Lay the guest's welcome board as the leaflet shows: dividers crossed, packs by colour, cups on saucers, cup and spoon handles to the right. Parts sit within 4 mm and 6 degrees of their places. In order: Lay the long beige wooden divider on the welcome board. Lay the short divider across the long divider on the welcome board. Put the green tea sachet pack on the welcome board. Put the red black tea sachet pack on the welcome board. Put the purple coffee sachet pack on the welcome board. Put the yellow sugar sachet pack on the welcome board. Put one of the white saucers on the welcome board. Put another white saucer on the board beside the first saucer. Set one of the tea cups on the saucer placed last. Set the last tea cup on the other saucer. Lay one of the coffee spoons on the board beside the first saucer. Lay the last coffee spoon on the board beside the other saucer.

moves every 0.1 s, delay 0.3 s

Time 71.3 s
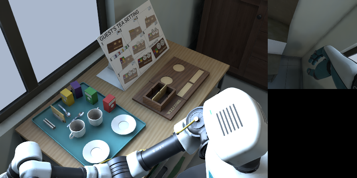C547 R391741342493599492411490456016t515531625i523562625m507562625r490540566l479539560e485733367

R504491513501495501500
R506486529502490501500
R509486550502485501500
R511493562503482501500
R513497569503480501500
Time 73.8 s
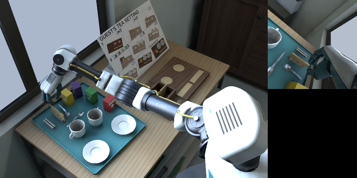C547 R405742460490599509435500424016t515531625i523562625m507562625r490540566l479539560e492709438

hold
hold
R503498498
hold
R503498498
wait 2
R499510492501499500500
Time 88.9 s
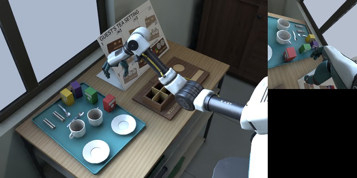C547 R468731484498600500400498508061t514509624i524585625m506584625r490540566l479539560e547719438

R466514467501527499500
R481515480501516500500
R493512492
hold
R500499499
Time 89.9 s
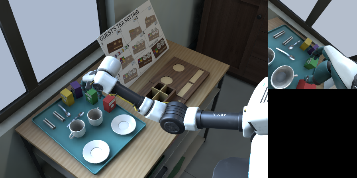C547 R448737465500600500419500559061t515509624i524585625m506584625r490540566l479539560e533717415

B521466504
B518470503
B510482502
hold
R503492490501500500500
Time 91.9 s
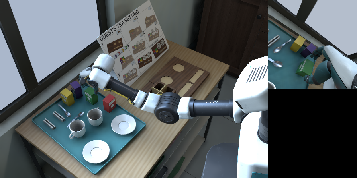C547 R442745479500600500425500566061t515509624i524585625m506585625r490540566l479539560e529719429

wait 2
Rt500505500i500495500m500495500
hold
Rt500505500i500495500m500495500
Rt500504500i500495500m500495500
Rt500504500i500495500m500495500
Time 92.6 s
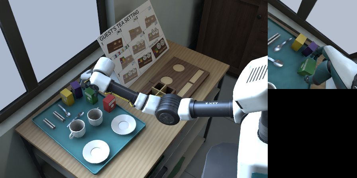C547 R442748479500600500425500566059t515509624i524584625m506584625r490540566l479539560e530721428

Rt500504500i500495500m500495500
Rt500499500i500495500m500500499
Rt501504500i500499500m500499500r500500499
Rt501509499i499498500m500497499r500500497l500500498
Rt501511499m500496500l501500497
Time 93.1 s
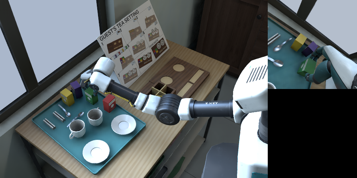C547 R442748479500600500425500566046t515515624i524576625m506576626r490540566l479539560e530721428

R502493499i499495499m500495499r500500497
R503483500500499500500i500494499m500494499r500500497l501501497
R509469502500496500500r500500497
R519458506500491500500r500500497l500500498
R529452510500486500500t500509499r500500497l500500498
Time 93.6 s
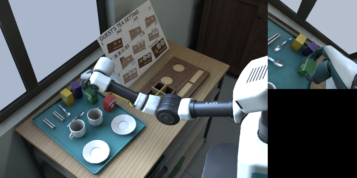C547 R442747479500600500425500566045t515516624i523576625m506576625r490540563l479539557e530720428

R536449513500483500500
R540449514500481500500r500501497l500501498
R541451514500480500500
R537461513500482500500
R530475510500485500500r500501499l500501499
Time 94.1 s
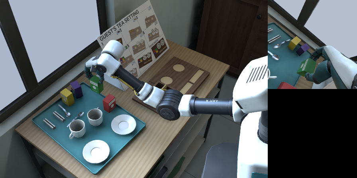C547 R451730483500600500415500553044t515516624i524575625m507576625r490540559l479539554e532720435

R519488506500490500500
R509495502
Rr500501499l500501499
R501498499499500499500
R501497499
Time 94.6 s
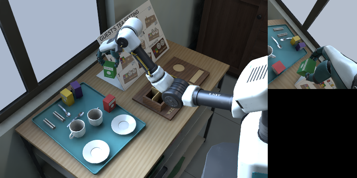C547 R467715490499600501404499528044t515516624i524575625m507576625r490541557l478541552e538718448

Rr499502499
B499500501
B491501509
B476501523
B460502537
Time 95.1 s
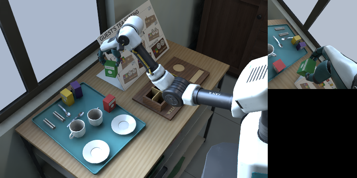C547 R467714490500600500404500528044t515516624i524575625m507576625r490542556l478542551e538717449

R506494496501500501500 B449502547
B446502549
B452502545
B464502534
B481501519
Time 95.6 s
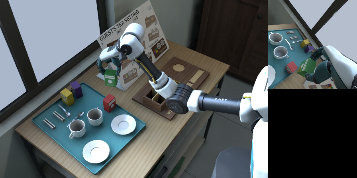C547 R469714471500600500402500519044t515516624i524575625m507576625r490543556l478542551e543718437

hold
hold
hold
hold
hold
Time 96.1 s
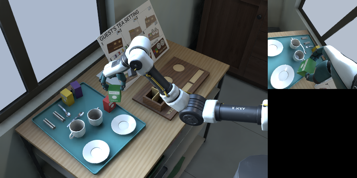C547 R473715452500600500400500509044t515516624i524575625m507576625r490543556l478542551e550718425

hold
hold
hold
hold
hold
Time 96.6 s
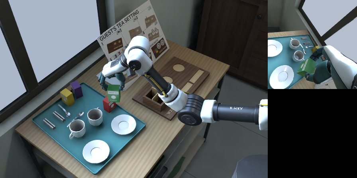C547 R473714452500600500400500509044t515516624i524575625m507576625r490543556l478542551e550718426

R511494505500502500500
R522492513
R538498525500493500500
R550507533500480500500
R558512538500469500500
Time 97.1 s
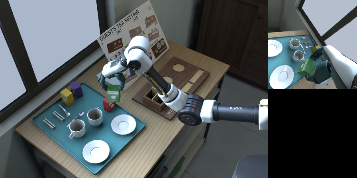C547 R474714454500600500401500510044t515516624i524575625m507576625r490543556l478542551e552719428

R559512537500464500500
R559512536499462500500
R560513536499461500500
R559513537499460500500
R555514535499462500500
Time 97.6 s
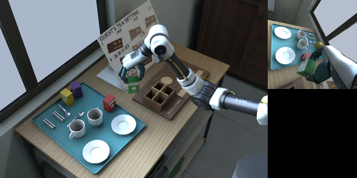C547 R495718469500600501403500477044t515516624i524575625m507576625r490543556l478542551e571722452

R542515527499470500500
R528517517499480500500
R514512507499490500500
hold
R503499499500499500500
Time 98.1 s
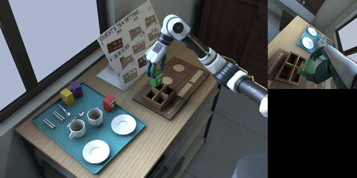C547 R520725487500600501433500426044t515516624i524575625m507576625r490543556l478542551e593713470

hold
hold
R501509498501500501500
R500521497502500502500
R501530498
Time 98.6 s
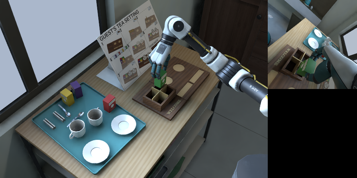C547 R523728489500600500440500420044t515516624i524575625m507576625r490543556l478542551e595713471

R501530499
R501527499
R500522498
R501513498
hold
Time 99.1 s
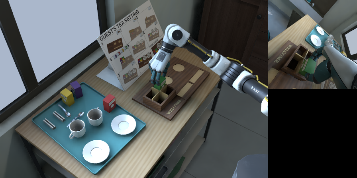C547 R523740489498600501440500420044t515516624i524575625m507576625r490543556l478542551e600716471

hold
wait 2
Rt500505500i500498500m500497500
Rt500499500i500499500m500499500
Rt500498500i500502500m500502500
Rt500496500i500504500m500504500
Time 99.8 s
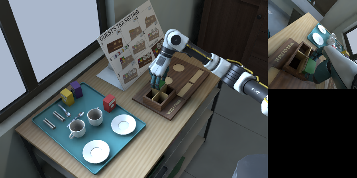C547 R523745489498600501440500420046t515515625i524576626m507576626r490543556l478542551e602718471

Rt500493500i500510500m500509500r500499502l500499501
Ri500508500r501496504l501498505
Rt500497500r500499505l500499503
Rr500499503l501498506
R499491499500501500500r500501505
R497478500500503500500
R482471503500512501500
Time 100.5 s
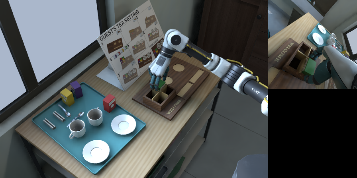C547 R523745489498600501440500420062t514508625i524585625m507585626r490541560l478540555e602718471

R461472508500526500500r500500502l500500501
R440481508499538500500
R430488503499545500500
R427494496500548500500r500499501
R428495488500549500500
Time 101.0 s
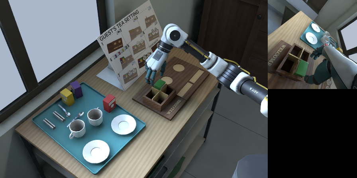C547 R516737490498600501429500430061t515509625i524585625m507585626r490541564l478539558e594717469

R430495480500549500500
R433496472501548500500
R445500471502540500500
R461507475502528500500
R479509485502516500500
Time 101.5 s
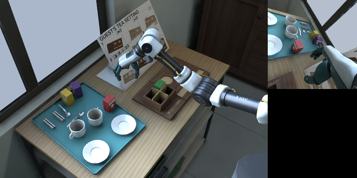C547 R482734487500600499400500500061t515509625i524585625m507585626r490540566l478539559e565720448

R492506493501507500500
hold
hold
R501498498
hold
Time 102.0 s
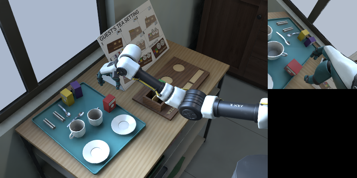C547 R465737477500600500409500541061t515509625i524585625m507585626r490540566l478539559e552717431

hold
B501501499
B501503498
B502504497
B502505497
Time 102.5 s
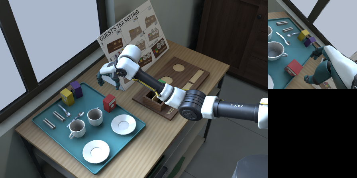C547 R465737477500600500409500541061t515509625i524585625m507585626r490540566l478539559e552717431

B503506497
B503507496
B503507495
B503508495
B504509494
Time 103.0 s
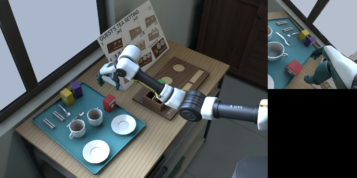C547 R465737476500600500409500542061t515509625i524585625m507585626r490540566l478539559e552717429

B504509494
B504510494
B505510494
B505510493
B505510493
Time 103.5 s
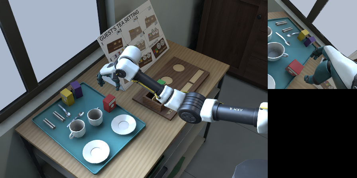C547 R466737476500600500410500544061t515509625i524585625m507585626r490540566l478539559e551717426

B504510494
B504510494
B504509494
B504509494
B504508495
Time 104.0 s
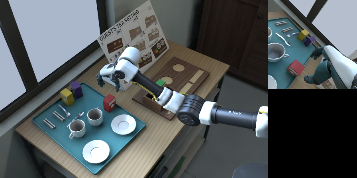C547 R465737475500600500411500546061t515509625i524585625m507585626r490540566l478539559e550717423

B504508495
B503507496
B502506496
B502505497
B502504497
